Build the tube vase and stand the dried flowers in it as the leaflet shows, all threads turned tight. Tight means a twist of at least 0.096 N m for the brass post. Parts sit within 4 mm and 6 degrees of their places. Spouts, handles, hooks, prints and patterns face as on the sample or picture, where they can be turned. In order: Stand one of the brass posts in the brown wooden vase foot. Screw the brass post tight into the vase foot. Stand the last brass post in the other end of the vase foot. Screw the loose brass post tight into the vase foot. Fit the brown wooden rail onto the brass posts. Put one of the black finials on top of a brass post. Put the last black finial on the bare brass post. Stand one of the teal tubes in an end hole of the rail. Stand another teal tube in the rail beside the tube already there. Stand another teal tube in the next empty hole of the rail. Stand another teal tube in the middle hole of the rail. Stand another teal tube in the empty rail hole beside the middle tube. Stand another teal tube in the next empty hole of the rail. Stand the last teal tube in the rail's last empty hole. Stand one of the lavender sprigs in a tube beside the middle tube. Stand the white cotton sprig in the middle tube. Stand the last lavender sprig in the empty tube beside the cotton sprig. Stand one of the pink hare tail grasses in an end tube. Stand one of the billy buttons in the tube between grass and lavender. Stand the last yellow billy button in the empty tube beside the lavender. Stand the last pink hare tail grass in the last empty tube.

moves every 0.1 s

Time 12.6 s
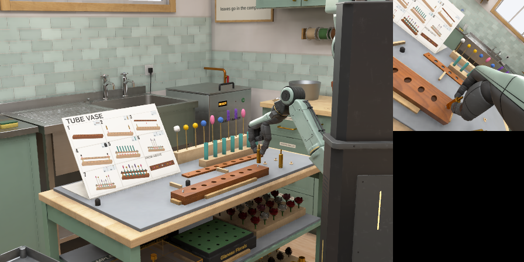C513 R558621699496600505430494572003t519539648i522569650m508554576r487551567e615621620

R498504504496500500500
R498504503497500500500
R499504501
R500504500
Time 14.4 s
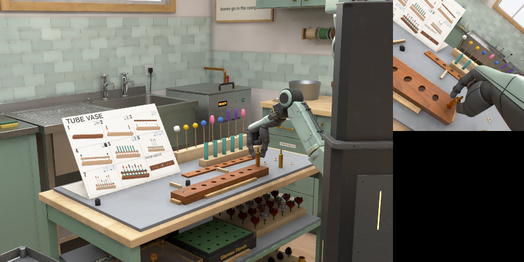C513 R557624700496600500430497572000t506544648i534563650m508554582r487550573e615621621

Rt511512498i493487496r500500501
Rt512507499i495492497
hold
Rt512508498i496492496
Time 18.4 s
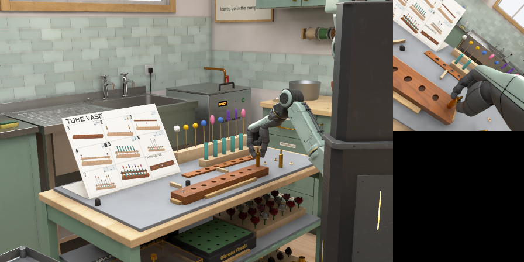C513 R557625699496600500430497572000t507545648i532563649m508554584r487550575e615621621

Rt512507499i496492497
Rt512507499i496492497
Rt512507498i495492496
Rt512509498
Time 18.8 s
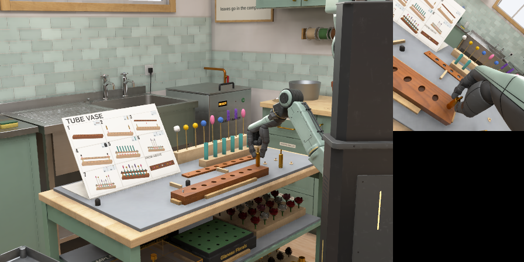C513 R557624700496600500430497572000t510542649i530565650m508554584r487550575e615621621

Rt513510496i496491495
Rt513511496i496490495
Ri496489495
Rt512513496
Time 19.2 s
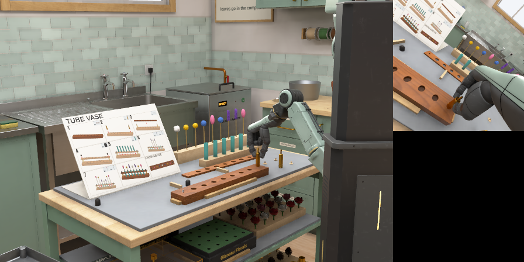C513 R557625700496600500430497572003t515539648i524568650m508554584r487550575e615621621

hold
Rt505499500i498502500
Rt502496499i498505500
Ri499505500
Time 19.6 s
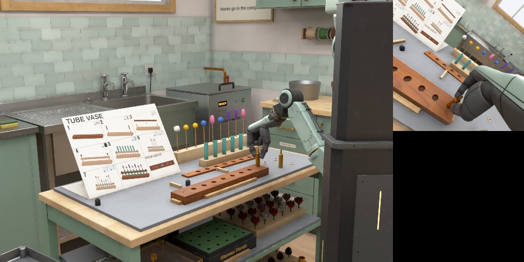C513 R557625700496600500430497572008t520536648i521571650m508554584r487550575e615621621

Rt495498500i504502500
Rt489502500i510498500
Rt486506500i513494500
Rt490508500i510492500
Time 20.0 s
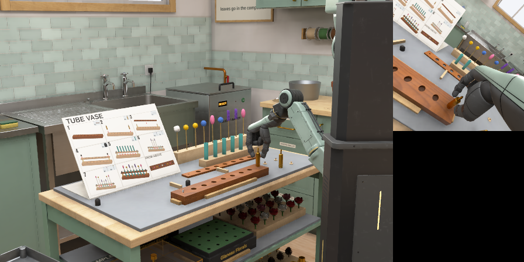C513 R557625699496600500430497572006t510537648i531570650m508554584r487550575e615621621

Rt498509500i503492499
Rt506511499i496489497
Rt511512498i493487495
Rt512508499i495492497
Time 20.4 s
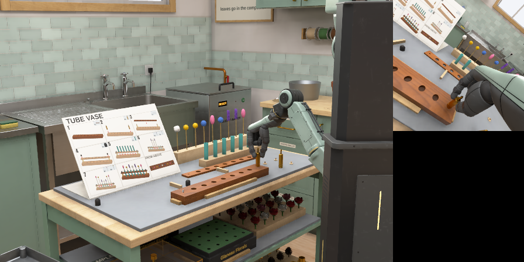C513 R557625699496600500430497572000t508544648i532562649m508554584r487550575e615621621

hold
Rt512508499i496492497
Rt512509498i495492496
Rt512509497i494491496
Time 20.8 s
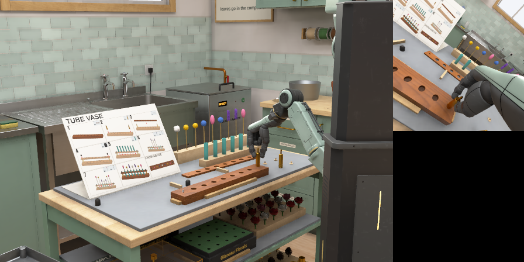C513 R557624700496600500430497572000t511542649i529565650m508554584r487550575e615621621

Rt513511496i495490495
Ri496489495
Rt512514495
hold
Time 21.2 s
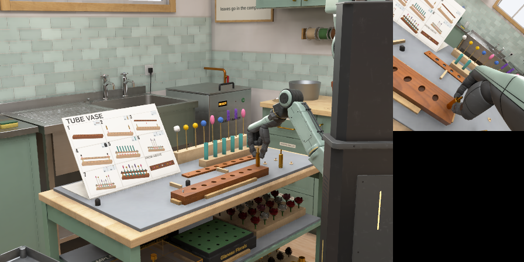C513 R557625700496600500430497572004t518538649i523568650m508554584r487550575e615621621

Rt504500499i498501500
Rt502497499i499504500
Rt501496500i499505500
Rt497497500i502503500
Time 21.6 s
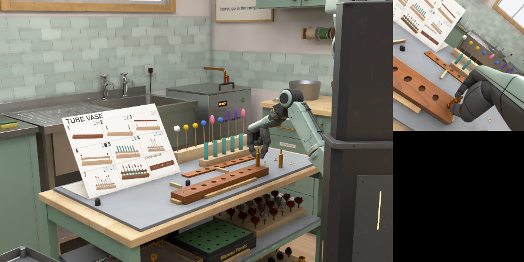C513 R557625699496600500430497572009t520535648i521572650m508554584r487550575e615621621

Rt491500500i508500500
Rt486505500i512495500
Rt487508500i512493500
Rt494509500i506492499
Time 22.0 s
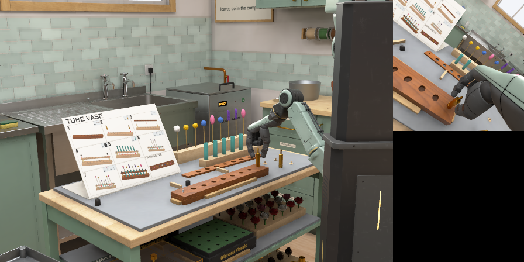C513 R557625699496600500430497572002t505540648i535568650m508554584r487550575e615621621

Rt503510499i498490498
Rt510512498i494487496
Rt511512498i493488496
Rt512507499i496492497
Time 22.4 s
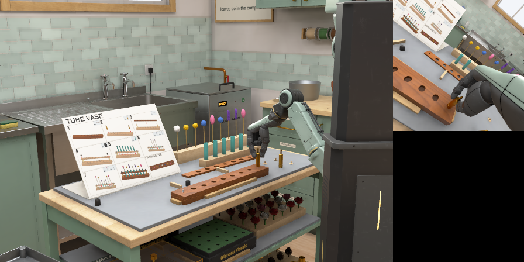C513 R557624699496600500430497572000t508544648i532563650m508554584r487550575e615621621

Ri496492497
Rt513508498i496492496
R500501500t513509497i495492495
Rt513510496i495491495
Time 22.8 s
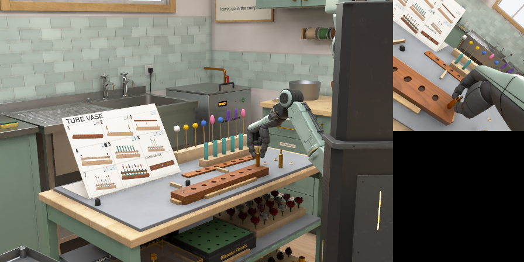C513 R557625700496600500430497572000t511541648i528566650m508554584r487550575e615621621

Rt513512496i496490495
Ri496488496
Rt511514496
Ri500487496
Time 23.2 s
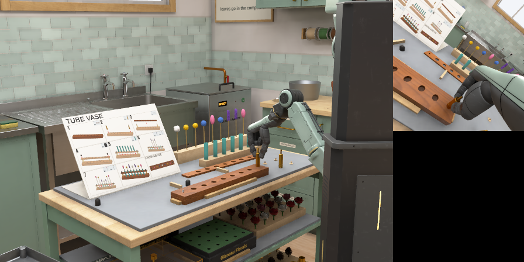C513 R557625700496600501430497572004t519539649i522569650m508554584r487550575e615621621

Rt502498499i500502499
Rt501495499i499505499
Rt500496499i501505499
Rt494499500i505502500
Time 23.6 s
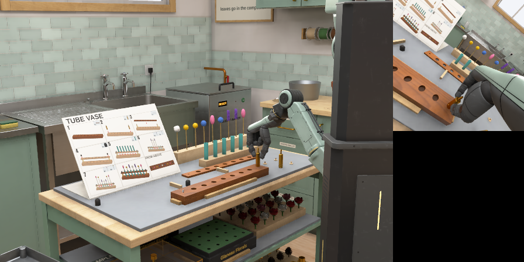C513 R557625699496600500430497572010t519534648i522573649m508554584r487550575e615621621

Rt489503500i511498500
Rt486507500i512493500
Rt491508500i509492500
Rt499509500i501491499
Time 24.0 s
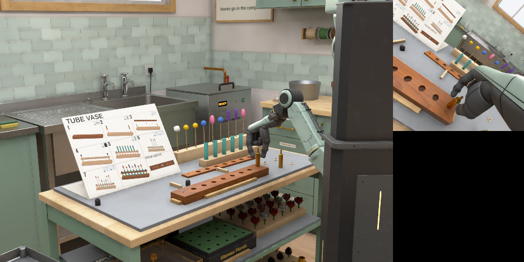C513 R557625700496600500430497572000t505541648i535566650m508554584r487550575e615621621

Rt507511499i495489497
Rt511512498i493487496
Rt512508499i495492497
Ri496492497
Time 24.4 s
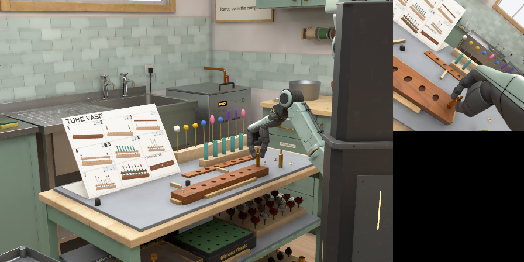C513 R557625699496600500430497572000t508543648i531563650m508554584r487550575e615621621

Rt512508498
Rt512509497i496492496
Rt513510497i496491496
Rt513511496i495490495
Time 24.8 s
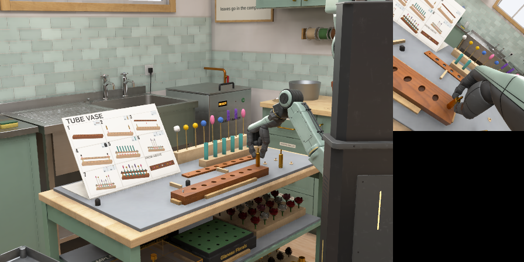C513 R557625700496600500430497572001t512540648i528566650m508554584r487550575e615621621

Ri496489495
Rt512514495
hold
Rt504500500i498502500
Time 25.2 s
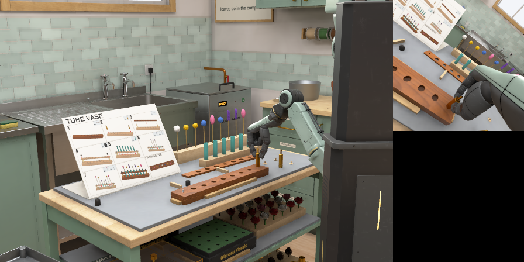C513 R557625700496600500430497572004t518538648i523568650m508554584r487550575e615621621

Rt502496500i498505500
Ri499505500
Rt496498500i503503500
Rt490501500i509499500
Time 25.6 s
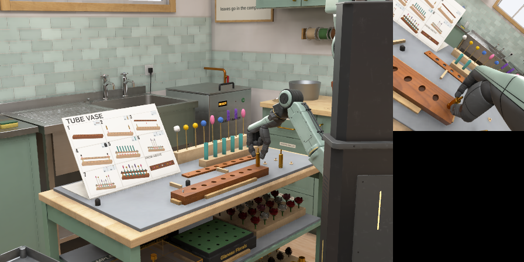C513 R557625699496600500430497572010t518535649i523573650m508554584r487550575e615621621

Rt486506500i512495500
Rt488508500i511493500
Rt496509499i505492499
Rt505510499i498489498
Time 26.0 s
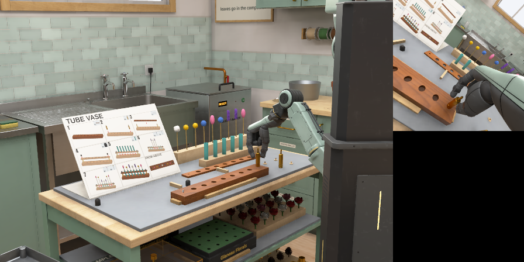C513 R557625699496600500430497572000t505543648i535565650m508554584r487550575e615621621

Rt511512498i494487496
Rt512508499i494491497
Rt512507499
hold
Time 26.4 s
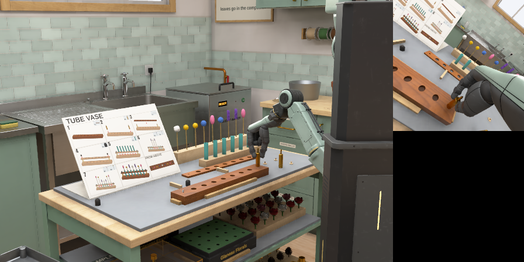C513 R557625700496600500430497572000t509543649i531563650m508554584r487550575e615621621

Rt512508498i496492496
Rt512510497i495491496
Rt513510496i495491495
Rt513512496i495490495
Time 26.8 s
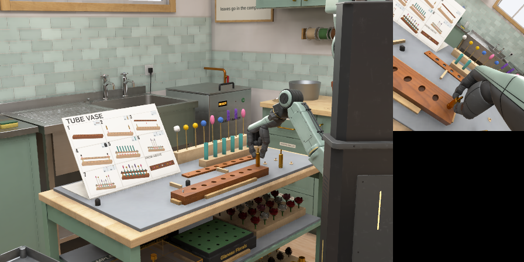C513 R557625700496600500430497572001t512540648i527566650m508554584r487550575e615621621

hold
Rt511514496
Rt504500499i498501500
Rt503497499i499503500
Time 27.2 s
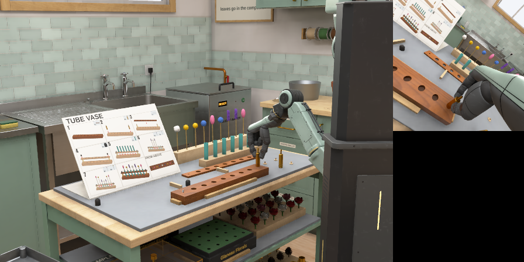C513 R557625700496600500430497572005t519537649i522569650m508554584r487550575e615621621

Rt502496500i499505500
Rt499497500i501503500
Rt492500500i506501500
Rt487504500i511496500
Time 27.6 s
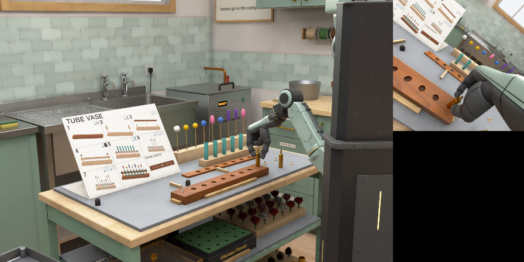C513 R557625699496600500430497572010t517534648i524573650m508554584r487550575e615621621

Rt486508500i512493500
Rt492508500i507492500
Rt501510499i500491498
Rt509512498i494488496
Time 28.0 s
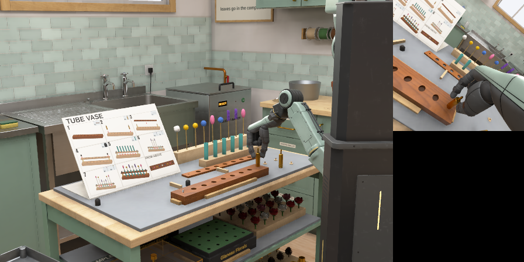C513 R557625700496600500430497572000t505543648i535564650m508554584r487550575e615621621

Rt512512498i494487496
Rt512507499i495492497
hold
Rt513507498
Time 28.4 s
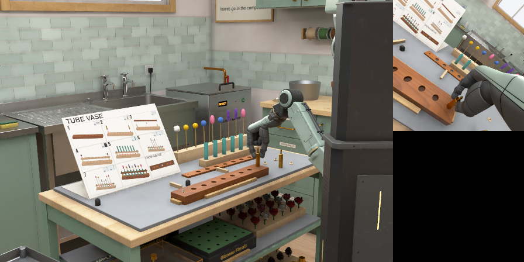C513 R557625700496600500430497572000t509543649i530564650m508554584r487550575e615621621

Rt513509497i496491495
Ri495491495
Rt513511496i495490495
Ri496489495
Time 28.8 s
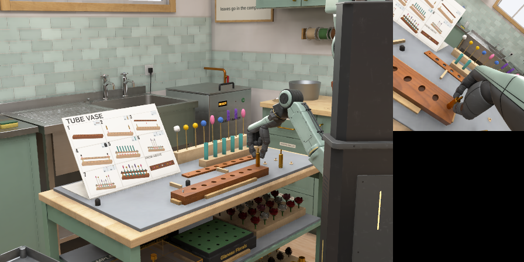C513 R557625700496600500430497572002t514539648i525568650m508554584r487550575e615621621

Rt511514496
Rt510515496i500487496
Rt503499499i499502500
Rt502496499i499505500
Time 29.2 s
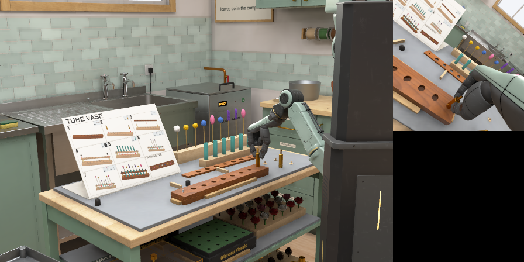C513 R558625700496600500430497572005t519537648i521570650m508554584r487550575e615621621

Rt501496500i500505500
Rt495498500i504502500
Rt489502500i510498500
Rt486506500i513494500
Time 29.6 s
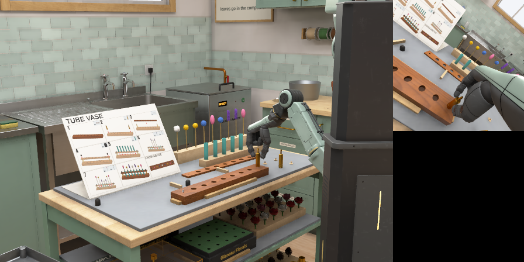C513 R557625699496600500430497572008t512536648i528572650m508554584r487550575e615621621

Rt490508500i510492500
Rt498509500i503492499
Rt506511499i496489497
Rt511512498i493487495
